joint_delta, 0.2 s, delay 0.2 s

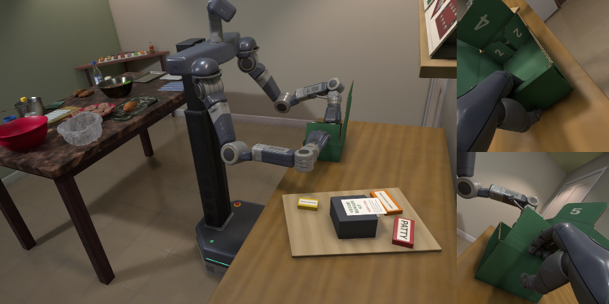R joints 34 41 -30 56 103 -97 -88, 521 -135 88, 3 73 -69, 3 69 73, 36, tips 15 19 125, 21 68 124, 4 72 124, -12 75 122, -27 77 109. L joints 17 40 -23 73 54 -98 -74, 524 115 21, 5 -3 -100, -4 100 -3, 5, tips 16 -41 123, 21 -61 124, 3 -62 125, -12 -62 121, -28 -63 109. Torso joints 600. Base. Camera 781 -1333 752, -44 76 -48, 89 44 -11

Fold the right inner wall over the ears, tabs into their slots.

R486532429591402547598507t500500500i500511502m500503501r500500500l500500500 L497497498495498506498495t501491497i500503499m501502499r500501500l500500500 B500500500
